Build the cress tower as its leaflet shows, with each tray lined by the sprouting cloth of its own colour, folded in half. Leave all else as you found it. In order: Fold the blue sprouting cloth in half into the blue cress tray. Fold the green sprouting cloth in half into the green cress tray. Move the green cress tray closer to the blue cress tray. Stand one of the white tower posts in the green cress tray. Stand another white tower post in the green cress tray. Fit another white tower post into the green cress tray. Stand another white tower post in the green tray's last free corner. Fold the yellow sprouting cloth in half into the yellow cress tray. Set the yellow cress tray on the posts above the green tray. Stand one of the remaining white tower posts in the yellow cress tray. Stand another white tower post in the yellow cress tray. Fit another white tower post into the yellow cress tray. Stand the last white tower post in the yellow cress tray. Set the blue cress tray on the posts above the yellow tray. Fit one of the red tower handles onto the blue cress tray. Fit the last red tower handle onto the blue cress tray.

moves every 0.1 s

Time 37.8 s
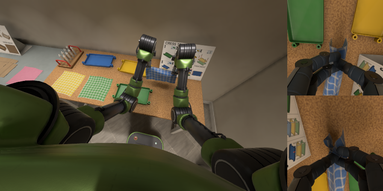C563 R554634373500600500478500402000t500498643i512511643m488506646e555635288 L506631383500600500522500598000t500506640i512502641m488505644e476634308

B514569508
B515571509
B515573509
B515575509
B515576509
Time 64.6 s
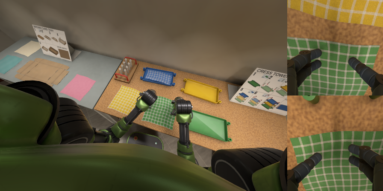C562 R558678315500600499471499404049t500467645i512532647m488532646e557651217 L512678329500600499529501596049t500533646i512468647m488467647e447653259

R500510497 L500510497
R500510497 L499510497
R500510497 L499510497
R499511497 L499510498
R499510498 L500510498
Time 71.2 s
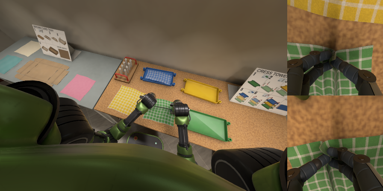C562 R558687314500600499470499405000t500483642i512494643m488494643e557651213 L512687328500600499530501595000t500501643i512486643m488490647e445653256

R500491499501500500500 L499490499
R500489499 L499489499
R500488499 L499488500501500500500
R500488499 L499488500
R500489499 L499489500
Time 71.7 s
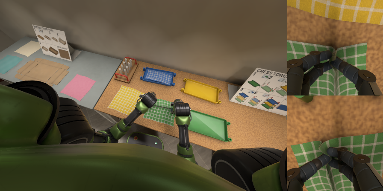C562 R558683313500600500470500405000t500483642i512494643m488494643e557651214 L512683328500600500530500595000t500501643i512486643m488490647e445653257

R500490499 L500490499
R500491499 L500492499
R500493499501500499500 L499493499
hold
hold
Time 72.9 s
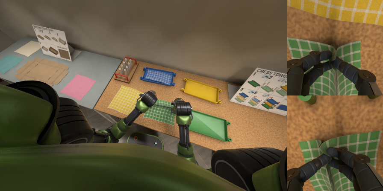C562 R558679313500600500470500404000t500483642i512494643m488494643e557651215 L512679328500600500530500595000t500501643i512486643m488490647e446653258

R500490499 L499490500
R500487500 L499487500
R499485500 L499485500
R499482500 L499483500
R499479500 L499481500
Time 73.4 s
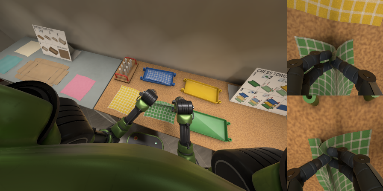C562 R558673314500600500470500404000t500483642i512494643m488494643e557651217 L512674328500600500530500595000t500501643i512486643m488490647e448653259

R500477501 L499479500
R500477501 L499478500500499500500
R499477502 L499478501
R499477502 L499477501
R499478502 L498478502
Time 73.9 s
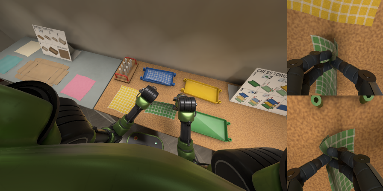C562 R558664315500600500470500404000t500483642i512494643m488494643e557652223 L512665329500600500529500596000t500501643i512486643m488490647e451653262

R499479502 L498480501
R499481503 L498481502
R498482504 L498482502500499500500
R498483506500499500500 L497483504500498500500
R497484508 L497483506
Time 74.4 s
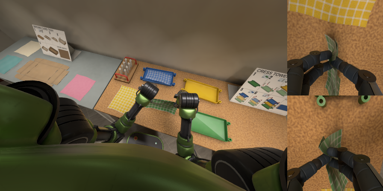C562 R557657317500600500471500404000t500483642i512494643m488494643e556653230 L511658330500600500528500596000t500501643i512486643m488490647e455653265

R496484510 L496484508500498500500
R496484512500499500500 L495485510500498500500
R495485514 L494485512500498500500
R494485516500499500500 L494485513500498500500
R493486517500499500500 L493485515501498500500
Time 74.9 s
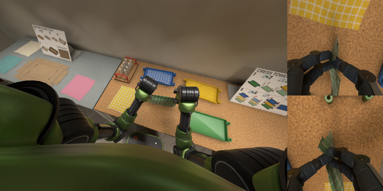C562 R555651322500600500472500404000t500483642i512494643m488494643e556653240 L509652335500600500525500597000t500501643i512486643m488490647e459652270

R493486518 L492486517501498500500
R493487520500499500500 L491487518500497500500
R492488522 L491487520
R492488523500499500500 L490488520500498500500
R492489524500499500500 L490489521500498500500
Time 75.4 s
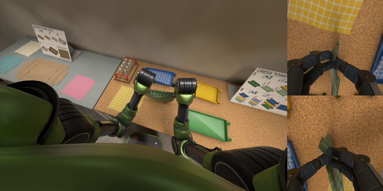C562 R552646331500600500473500404000t500483642i512494643m488494643e554652252 L506647342500600500522500597000t500501643i512486643m488490647e462650276

R492490523 L490490521501498500500
R492492522500499500500 L490491520501498500500
R492494520 L491493519
R493495518501499500500 L492494517500498500500
R494496516 L493495514
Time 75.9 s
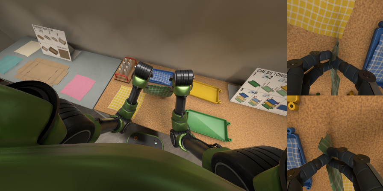C562 R550644339500600500475500403000t500483642i512494643m488494643e552649262 L503644350501600500520500598000t500501643i512486643m488490647e464649282

R495496513 L494496512
R496497511 L495497510
R497497508 L496498507
R498499504500500500500 L497498504
hold
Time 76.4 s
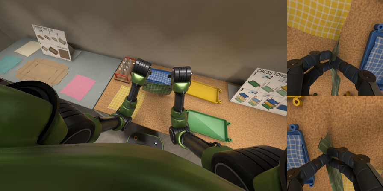C562 R548643343500600500475500403000t500483642i512494643m488494643e552648266 L501643354500600500519500598000t500501643i512486643m488490647e465648285

R500499500
hold
hold
hold
hold
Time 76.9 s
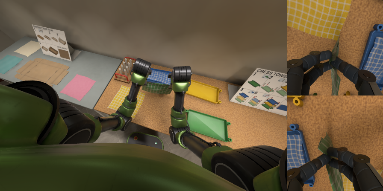C562 R548643344500600500475500403000t500483642i512494643m488494643e552648266 L501643354500600500519500598000t500501643i512486643m488490647e465648285

hold
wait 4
B500498500
B499493499
B496484498
B494473496
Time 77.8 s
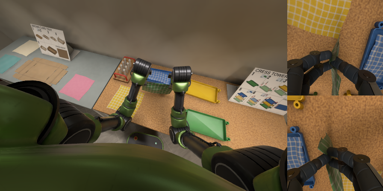C563 R554646343501600500475500403000t500483642i512494643m488494643e557651266 L507646354501600500520500598000t500501643i512486643m488490647e470651285

B492463495
B490454494
B488447493
B487440492
B486436492
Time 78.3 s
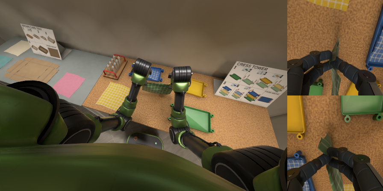C563 R555642343500600500474500403000t500483642i512494643m488494643e555648267 L508643354501600500520500598000t500501643i512486643m488490647e468648287

B485432491
B484431491
B484430490
B484430491
B485432491
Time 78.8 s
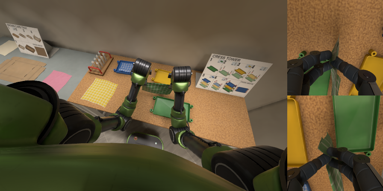C563 R554645337500600500474500404000t500483642i512494643m488494643e552650261 L507645348500600500521500598000t500501643i512486643m488490647e466650281

B486437492
L499500500500499500500 B488443492
L497500500 B489449493
B490456494
L497500500500500500500 B492465496
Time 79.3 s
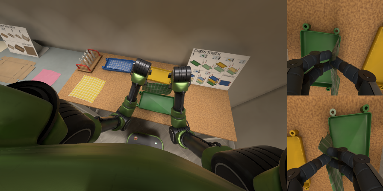C562 R551643342500600500474500403000t500483642i512494643m488494643e552648266 L504643353500600500519500598000t500501643i512486643m488490647e465648285

B494475497
B497485498
hold
hold
hold
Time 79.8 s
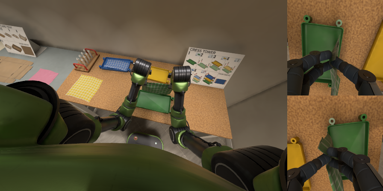C562 R550643343500600500475500403000t500483642i512494643m488494643e553648265 L503644354500600500519500598000t500501643i512486643m488490647e466648284

hold
hold
hold
hold
hold
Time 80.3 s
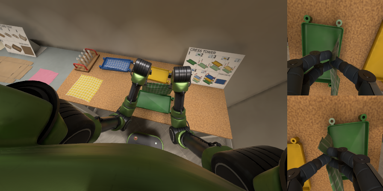C562 R550643342500600500475500403000t500483642i512494643m488494643e553648264 L504643353500600500519500598000t500501643i512486643m488490647e467648284

hold
hold
R499500498 L500500499
R500502498 L500501499
R500504497 L500504499
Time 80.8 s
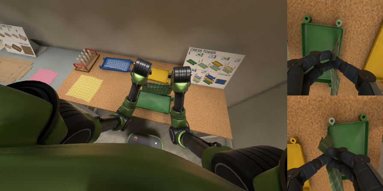C562 R550644342500600500475500403000t500483642i512494643m488494643e554648264 L504644353500600500519500598000t500501643i512486643m488490647e467648284

R500505497 L500505499
R499507496 L499507499
R499508495 L499508499
R499510495 L499509499
R499510495 L500510499
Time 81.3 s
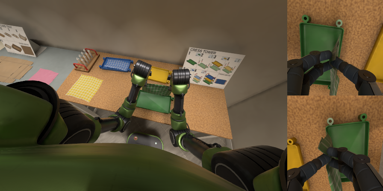C562 R550647341500600500474500403000t500483642i512494643m488494643e554649261 L504647353500600500519500598000t500501643i512486643m488490647e466649282

R499510496 L500510499
R499509497 L500509499
R500509497 L499509499
R500509498 L499508499
R500509498 L499509499
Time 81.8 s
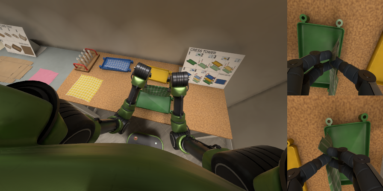C562 R550651340500600500475500403000t500483642i512494643m488494643e554650257 L504651353500600500519500598000t500501643i512486643m488490647e464650280

R500508498 L499508498
R499508498 L500508498
R499508498 L500508498
R500508498 L499508498
R500507498 L499508498
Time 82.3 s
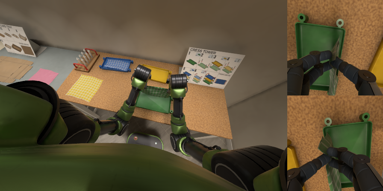C562 R550655340500600500474500403000t500483642i512494643m488494643e555651255 L504655353500600500519500598000t500501643i512486643m488490647e463651278

R500507498 L499507498
R500506497 L499506498
R499506496 L499506496
R499506495 L499506495
R499506494 L498506494
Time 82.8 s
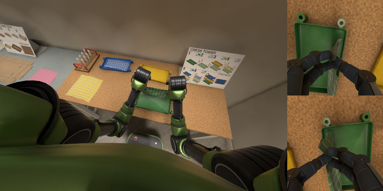C562 R549657339500600500475500403000t500483642i512494643m488494643e555652252 L503657352500600500519500598000t500501643i512486643m488490647e462651276

R499506493 L498506493
R499506493 L498505493
R498506493 L498505493
R498505493 L498505493
R499505493 L498506493
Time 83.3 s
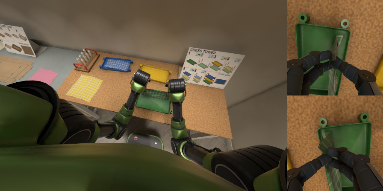C562 R549660336500600500475500403000t500483642i512494643m488494643e555652249 L503660349500600500519500598000t500501643i512486643m488490647e460652273

R499505494 L499506494
R500505495 L499505496
R500505498 L500505497
R500505499 L500505499
R500505501 L500505500
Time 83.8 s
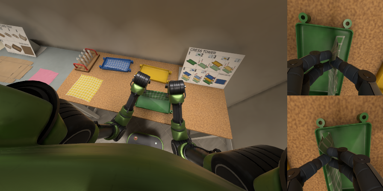C562 R549662335500600500474500403000t500483642i512494643m488494643e556653246 L503662348500600500519500598000t500501643i512486643m488490647e459653271

R500505501 L500505501
R501505502 L500505502
R501504503 L500504503
R502504504 L501504504
R501504505 L501504505
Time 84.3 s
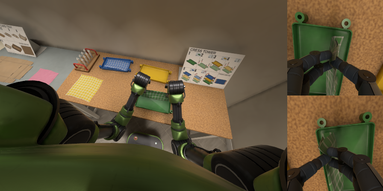C562 R549664337500600500474500403000t500483642i512494643m488494643e556653246 L503664350500600500519500598000t500501643i512486643m488490647e458653271

R502504506 L501504506
R501504506 L501504506
R502503506 L501503506
R501502505 L501502506
R501502504 L501501505
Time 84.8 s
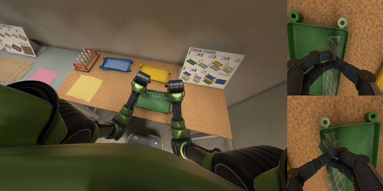C562 R550666339500600500474500403000t500483642i512494643m488494643e556653248 L504666353500600500519500598000t500501643i512486643m488490647e459652272

R501501503 L501501503
hold
L500500500
hold
hold
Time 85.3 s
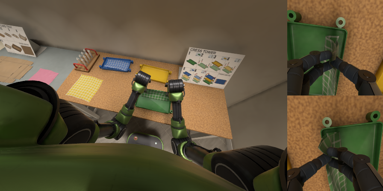C562 R550666340500600500474500403000t500483642i512494643m488494643e556652248 L504666353500600500519500598000t500501643i512486643m488490647e459652272

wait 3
R500500498 L499499498
R499500497501500500500 L499499497501500500500
R499500495 L498500495
R498500493502500500500 L498500493502501500500
R498500492502500499500 L498501492502501499500
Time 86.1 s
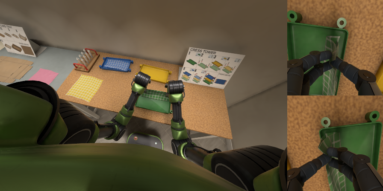C562 R550666339500600501475501403000t500483642i512494643m488494643e556653247 L503666352500600501520499598000t500501643i512486643m488490647e459652271

R498500491503500499500 L498501491503501499500
R498501490503500499500 L498502490
R498502489503500499500 L497502489503501499500
R498503489503500499500 L497503489503501499500
R498504490503500499500 L497503490504500499500
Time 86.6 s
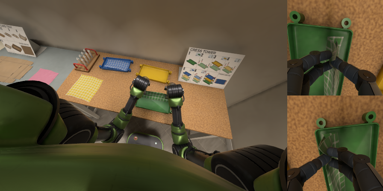C562 R549667335502600505475506403000t500483642i512494643m488494643e556653241 L503667349502600505521495598000t500501643i512486643m488490647e456653266

R498504491504500499500 L498504491504500499500
R498504491504500499500 L498505491504500499500
R498505491504500499500 L498506492504500499500
R498506492504500500500 L498506492504500499500
R499506492504500499500 L498506492504500499500
